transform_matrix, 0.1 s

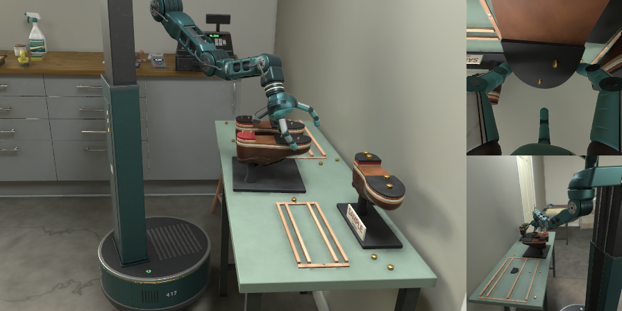R 337 -620 185, 54 -17 -83, 65 70 28, 116, tips 0 -66 152, 58 33 152, -57 33 152. Base. Camera -408 -1746 657, 38 84 -39, 91 -40 3
matrix: -0.536 0.651 0.537 0.337 0.689 0.705 -0.167 -0.620 -0.488 0.280 -0.827 0.185; gripper: 0.116; thumb: 0.000 -0.066 0.152; index: 0.058 0.033 0.152; middle: -0.057 0.033 0.152
base: 0.000 0.000 0.000

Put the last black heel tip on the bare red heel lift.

matrix: -0.536 0.651 0.537 0.337 0.689 0.705 -0.168 -0.620 -0.488 0.280 -0.827 0.194; gripper: 0.117
